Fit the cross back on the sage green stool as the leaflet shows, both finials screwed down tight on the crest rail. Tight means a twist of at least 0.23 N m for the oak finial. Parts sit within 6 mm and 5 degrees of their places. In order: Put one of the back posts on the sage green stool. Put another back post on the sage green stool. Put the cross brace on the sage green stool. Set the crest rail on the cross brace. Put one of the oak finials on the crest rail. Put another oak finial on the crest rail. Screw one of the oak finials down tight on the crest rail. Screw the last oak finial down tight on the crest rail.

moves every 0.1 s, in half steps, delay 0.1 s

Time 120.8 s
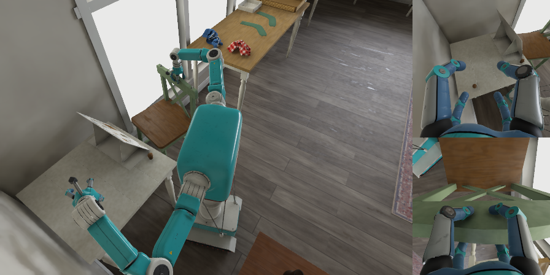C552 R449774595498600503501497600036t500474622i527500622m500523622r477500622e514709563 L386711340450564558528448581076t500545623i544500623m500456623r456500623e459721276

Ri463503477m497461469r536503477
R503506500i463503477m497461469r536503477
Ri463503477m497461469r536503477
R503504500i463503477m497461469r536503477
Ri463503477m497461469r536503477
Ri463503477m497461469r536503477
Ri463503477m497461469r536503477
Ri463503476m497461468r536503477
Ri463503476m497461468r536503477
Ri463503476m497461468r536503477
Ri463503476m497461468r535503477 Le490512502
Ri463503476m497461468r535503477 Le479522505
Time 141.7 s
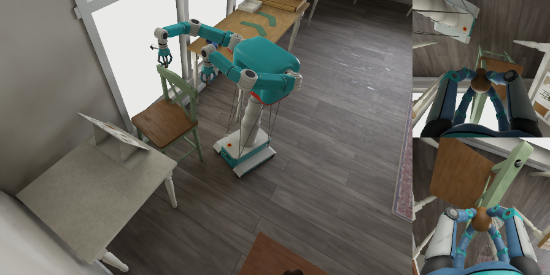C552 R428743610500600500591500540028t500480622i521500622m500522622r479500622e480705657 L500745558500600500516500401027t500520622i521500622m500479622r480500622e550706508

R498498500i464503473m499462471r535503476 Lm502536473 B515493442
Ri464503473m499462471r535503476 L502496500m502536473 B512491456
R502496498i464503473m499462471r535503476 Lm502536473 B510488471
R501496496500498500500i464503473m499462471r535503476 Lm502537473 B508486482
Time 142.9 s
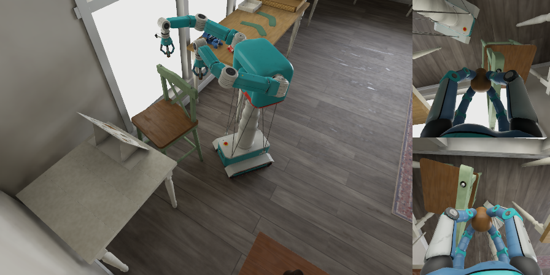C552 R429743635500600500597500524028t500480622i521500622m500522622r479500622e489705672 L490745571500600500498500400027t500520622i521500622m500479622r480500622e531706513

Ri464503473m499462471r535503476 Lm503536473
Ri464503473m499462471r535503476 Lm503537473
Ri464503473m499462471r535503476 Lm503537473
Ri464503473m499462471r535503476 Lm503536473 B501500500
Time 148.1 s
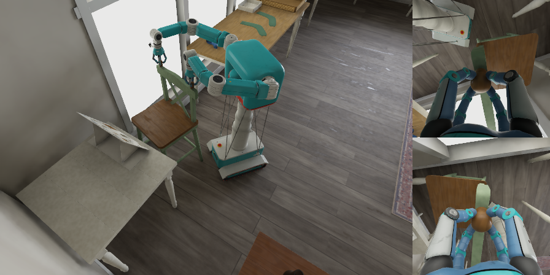C552 R412760631498600500600502492028t500480622i521500622m500522622r479500622e473713670 L475761566501600500466500406027t500520622i521500622m500479622r480500622e515715506

R502500500498592500500i464503473m499463471r535503475 L502498500500590500500m503537473
R502500500498592500500i464503473m499462471r535503475 L500498500500590500500m503537473
R500500502500592500500i464503473m499462471r535503475 L500498502500590500500m503537473
R502500500500592500500i464503473m499462471r535503475 L502500501500590500500m503537473
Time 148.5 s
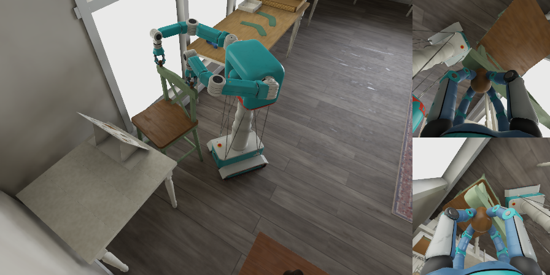C552 R412760631499600500572501430028t500480622i521500622m500522622r479500622e473713670 L475761566501600500414500449027t500520622i521500622m500479622r480500622e515715506

R502500500498592500500i464503474m498463472r535503476 L502500500500590500500t501474483m503537473
R500500500498592500500i464503473m499462471r535503475 L500498500500590500500m503537473
R500500500500592500500i464503473m499462471r535503475 L500498500500588500500m503537473
R502500500500592500500i464503474m498462471r535503476 L500500500500590500500m503537473
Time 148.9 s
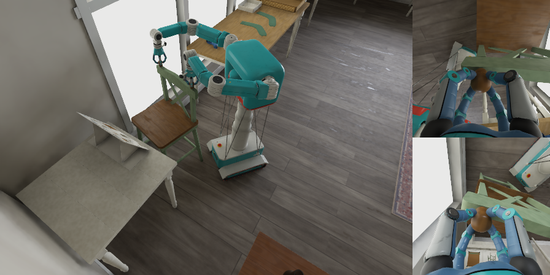C552 R412760631499600500510500401028t500480622i521500622m500522622r479500622e473713670 L476761566501600500401501514027t500520622i521500622m500479622r480500622e515716506

R502500500498592500500i464503473m498462471r535503475 L502500500500590500500m503537473
R500500502498592500500i464503474m498462471r535503476 L502500500500590500500m503537472
R500500500500592500500i464503474m498462471r535503476 L500498498500590500500m503537473
R500500500500594500500i464503474m498462471r535503476 L500500498500590500500m503537473
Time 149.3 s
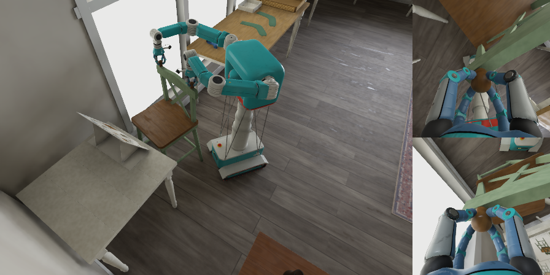C552 R412760630499600500445499417028t500480622i521500622m500522622r479500622e473714670 L476761566501600500433501574027t500520622i521500622m500479622r480500622e514716506

R500500500498592500500i464503474m498462471r535503476 L500500500500590500500m503537473
R500500502498592500500i464503473m498462470r535503475 L502498501500590500500m503537473
R500500502500594500500i464503473m498462470r535503475 L502500500500590500500m503537472
R500500502500594500500i464503474m498462471r535503476 L500500500500590502500m503537472
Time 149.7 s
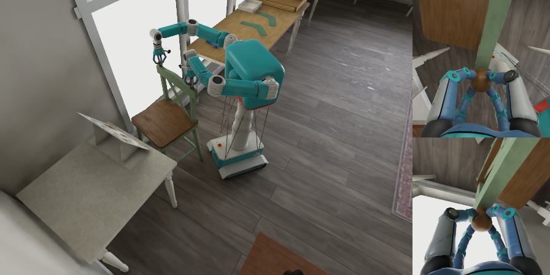C552 R413760630499600499404499472028t500480622i521500622m500522622r479500622e473714670 L476761566501600500495501600027t500520622i521500622m500479622r480500622e514716507

R500500502500592502500i464503474m498462471r535503476 L500500500500590500500m503537473
R500500502500592502500i464503474m498462471r535503476 L500500500500590500500m503537472
R500500500500592500500i464503473m498462470r535503475 L500500500500590500500m503537472
R500500500500592500500i464503473m498462470r535503475 L500500500502590500500m503537472
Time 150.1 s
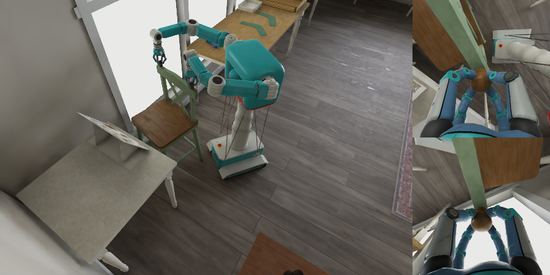C552 R413760630499600499408500540028t500480622i521500622m500522622r479500622e473714670 L476761566501600499560500580027t500520622i521500622m500479622r480500622e514717507

R500500502500592500500i464503474m498462471r535503476 L500502500502590500500m503537472
R500500502500594502500i464503473m498462471r535503475 L500500500500590500500m503537472
R500500502500594502500i464503473m498462471r535503475 L500500502500590502500m503537473
R500500502500592500500i464503474m498462471r535503476 L500502502500590502500t501474483m503537472
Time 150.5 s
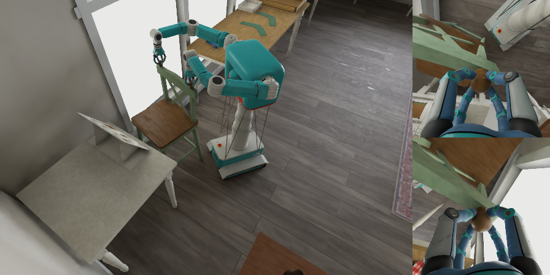C552 R412761630499600499455500589028t500480622i521500622m500522622r479500622e473714671 L476761566501600500597499524027t500520622i521500622m500479622r480500622e514717506

R500502502500576500500i464503474m498462471r535503476 L500502500500574500500t501474483m503537472
R500502502500552500500i464503474m498462471r535503475 L500502500500550500500t501474483m503537472
R500500502500536500500i464503473m498462471r535503475 L500502502500536500500t501474483m503537472
R500500502500532500500i464503473m498462471r535503475 L500502500500530500500t501474483m503537472
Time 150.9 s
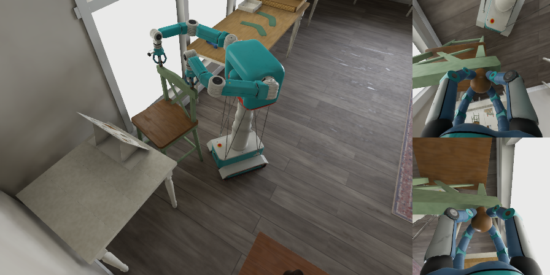C552 R412761630499600499497501600028t500480622i521500622m500522622r479500622e473715671 L476761566501600500598499481027t500520622i521500622m500479622r480500622e514717506

R500502500502532500500i464503473m498462471r535503475 L500502500500530500500t501474483m503537472
R500502500502532500500i464503474m498462471r535503475 L500502500500530500500t501474483m503537472
R500500502500532500500i464503474m498463472r535503476 L500502502500530500500t501474483m503537472
R500500502500532500500i464503473m498463471r535503475 L500502502500530500500t501474483m503537472
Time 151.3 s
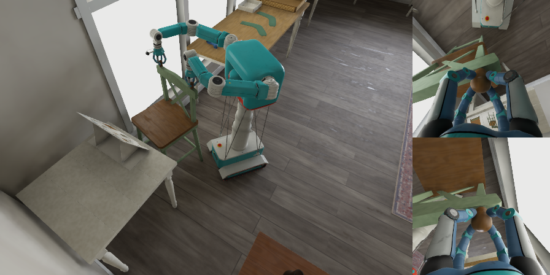C552 R412761630499600499521501598028t500480622i521500622m500522622r479500622e473715671 L475761566501600499591499459027t500520622i521500622m500479622r480500622e514717507

R500502502500532500500i464503474m498462471r535503475 L500502502500530500500t501474483m503537472
R500500502500530500500i464503474m498462471r535503475 L500502500502530500500t501474483m503537472
R500500502500530500500i464503473m498463471r535503475 L500502500502530500500t501474483m503537472
R500502502500532500500i465503474m498462471r535503475 L500502500500528500500t501474483m503537472
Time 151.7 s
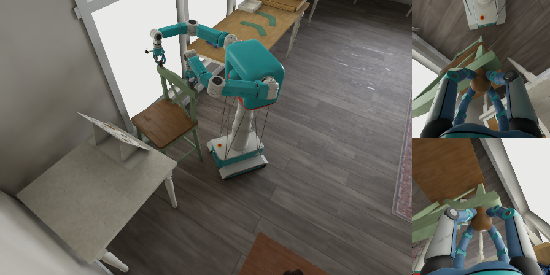C552 R412761630498600499540501592028t500480622i521500622m500522622r479500622e473715671 L475761566501600500581499441027t500520622i521500622m500479622r480500622e514717506

R500502502500532500500i465503474m498463471r535503475 L502502501500528500500t501474483m503537472
R500500502500530498500i465503474m498463472r535503475 L502502501500528500500t501474483m503537472
R500500500501518498500i465503474m498463472r535503475 L500502500500518500500m503537472
R500500500502506500500i465503474m498462471r535503475 Lm503537472
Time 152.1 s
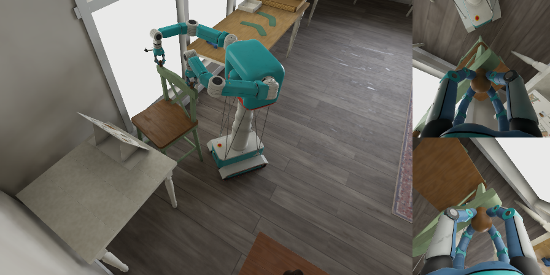C552 R412761630499600499559501581028t500480622i521500622m500522622r479500622e473715670 L476761566501600500566499425027t500520622i521500622m500479622r480500622e514717506

R502500501500502500500i465503474m498462471r535503475 Lt501474483m503537472
Ri465503474m498462471r535503475 Lt501474483m503537472
Ri465503474m498463471r535503475 Lt501474483m503537472
R500500500i465503474m498463471r535503475 L500498500500500500500t501474483m503537472
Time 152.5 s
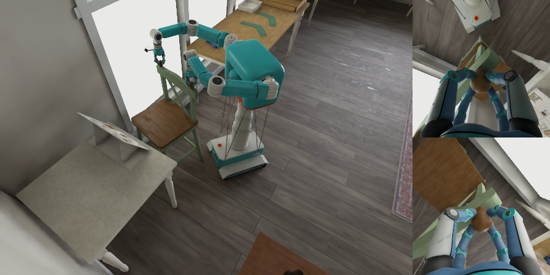C552 R412761631499600499560501580028t500480622i521500622m500522622r479500622e473715671 L476761566501600500566499425027t500520622i521500622m500479622r480500622e514717506

Ri465503474m498463471r535503475 Lt501474483m503537472
Ri465503474m498463471r535503475 Lt501474483m503537472
Ri465503474m498462471r535503475 Lt501474483m503537472
Ri465503474m498462471r535503475 L500498500500500500500t501474483m503537472
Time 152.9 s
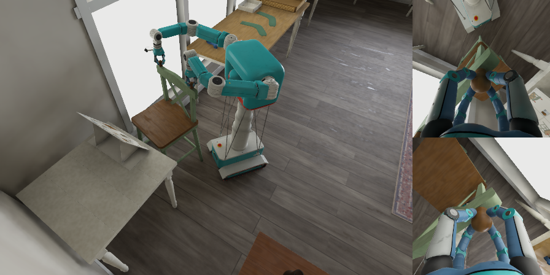C552 R412761630499600499560501580028t500480622i521500622m500522622r479500622e473715671 L475761566500600500566499425027t500520622i521500622m500479622r480500622e514717506

Ri465503474m498463471r535503475 Lt501474483m503537472
Ri465503474m498463472r535503475 Lt501474483m503537472
Ri465503474m498463471r535503475 Lt501474483m503537472
Rt500518490i473502484m498471482r527502485 L502498501t500481489i472500483m502528482r526500484
